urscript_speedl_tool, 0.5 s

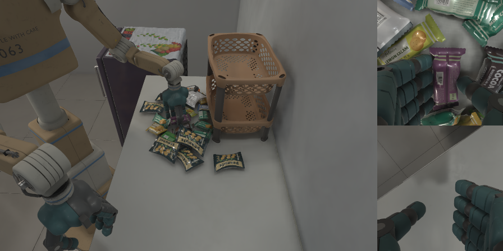R -279 649 288, 0 100 0, 61 0 79, 48, tips 0 -39 180, 43 35 184, 14 35 184, -14 35 184, -43 35 184. L -68 855 966, 3 100 0, 28 -1 -96, 42, tips 0 44 180, 43 -24 184, 14 -24 184, -14 -24 184, -43 -24 184. Camera 892, -1 69 72, 100 1 0

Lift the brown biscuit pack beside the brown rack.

speedl(in_tool([0.001, -0.001, 0.000, 0.00, 0.00, 0.00]), a=5) # right
rq_move(176) # right
set_thumb([0.000, 0.000, 0.000]) # right
set_index([0.000, 0.000, 0.000]) # right
set_middle([0.000, 0.000, 0.000]) # right
set_ring([0.000, 0.000, 0.000]) # right
set_little([0.000, 0.000, 0.000]) # right
speedl(in_tool([0.030, -0.002, -0.097, -0.01, 0.39, 0.08]), a=5) # left
rq_move(210) # left
set_thumb([0.000, 0.000, 0.000]) # left
set_index([0.000, 0.000, 0.000]) # left
set_middle([0.000, 0.000, 0.000]) # left
set_ring([0.000, 0.000, 0.000]) # left
set_little([0.000, 0.000, 0.000]) # left
